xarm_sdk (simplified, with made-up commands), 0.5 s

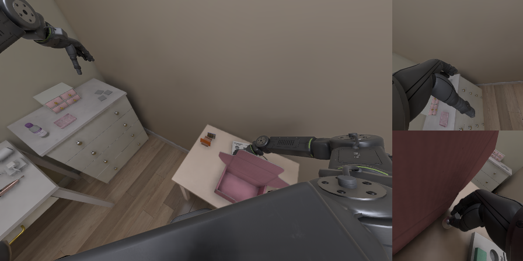R 335 -310 844, -23 12 -96, 46 89 0, 6, tips 13 29 104, 20 46 105, 5 49 106, -8 35 48, -18 35 43. L 723 264 1299, 0 0 -100, -98 22 0, 81, tips 13 10 103, 18 -89 104, 3 -90 105, -11 -90 102, -24 -88 86. Base. Head -15 54. Camera 125 -20 1560, 57 -15 -81, -26 -97 0
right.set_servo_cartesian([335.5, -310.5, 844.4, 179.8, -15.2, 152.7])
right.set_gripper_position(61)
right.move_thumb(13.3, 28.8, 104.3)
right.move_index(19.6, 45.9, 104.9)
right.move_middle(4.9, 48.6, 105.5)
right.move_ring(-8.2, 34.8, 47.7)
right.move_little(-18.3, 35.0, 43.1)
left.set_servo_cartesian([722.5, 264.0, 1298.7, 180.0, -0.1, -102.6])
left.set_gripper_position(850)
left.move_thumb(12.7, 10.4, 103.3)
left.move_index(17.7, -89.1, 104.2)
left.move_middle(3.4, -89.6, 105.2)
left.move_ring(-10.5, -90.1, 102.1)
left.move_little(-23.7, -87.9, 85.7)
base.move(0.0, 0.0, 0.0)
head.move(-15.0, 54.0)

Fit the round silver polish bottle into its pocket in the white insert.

right.set_servo_cartesian([396.7, -351.8, 873.5, 179.2, -16.8, 130.8])
right.set_gripper_position(0)
right.move_thumb(12.7, 40.8, 100.3)
right.move_index(18.8, 39.9, 102.4)
right.move_middle(4.6, 39.9, 101.6)
right.move_ring(-8.2, 35.3, 47.2)
right.move_little(-17.9, 34.3, 43.7)
left.set_servo_cartesian([722.3, 263.9, 1298.9, 180.0, -0.1, -102.6])
base.move(0.1, 0.1, 0.0)
